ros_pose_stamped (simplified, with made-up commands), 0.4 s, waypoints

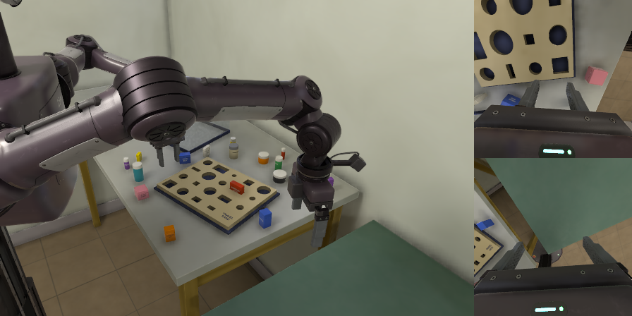R 629 -166 261, 0 0 -100, 0 -100 0, 110. L 349 398 105, 0 0 -100, -90 -44 0, 50. Base. Camera 361 -721 771, 17 84 -51, 98 -19 2
right_pose: {position: {x: 0.6290, y: -0.1662, z: 0.2609}, orientation: {x: 1.000, y: 0.001, z: 0.000, w: 0.000}}
right_gripper: {position: 0.1100}
left_pose: {position: {x: 0.3485, y: 0.3982, z: 0.1052}, orientation: {x: 0.850, y: -0.528, z: 0.002, w: 0.000}}
left_gripper: {position: 0.0497}
base: {forward: 0.0000, left: 0.0000, turn_left: 0.000}

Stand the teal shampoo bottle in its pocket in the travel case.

right_pose: {position: {x: 0.6293, y: -0.1663, z: 0.2604}, orientation: {x: 1.000, y: 0.001, z: 0.000, w: 0.001}}
left_pose: {position: {x: 0.2309, y: 0.4564, z: 0.0930}, orientation: {x: 0.820, y: -0.572, z: -0.001, w: 0.002}}
